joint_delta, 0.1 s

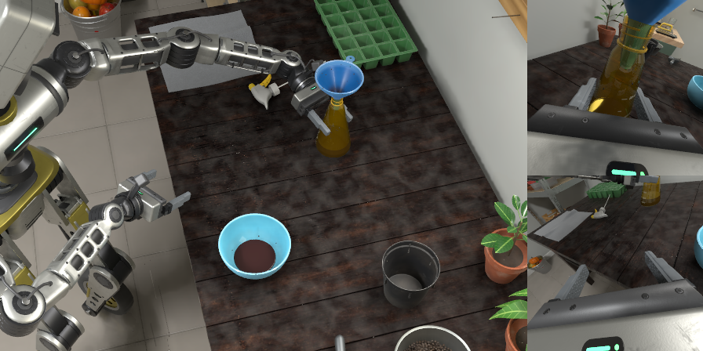R joints 69 17 -99 111 -153 22 -138, 330 184 117, 12 91 -40, 99 -13 1, 100. L joints 55 61 -67 31 -6 52 -102, 589 567 120, 90 -35 -26, -37 -93 0, 65. Torso joints 416. Camera 1106 -677 1638, -31 52 -79, 86 51 0

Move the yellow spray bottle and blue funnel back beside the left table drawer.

R500501500501499500500500 L505462506430499508491493
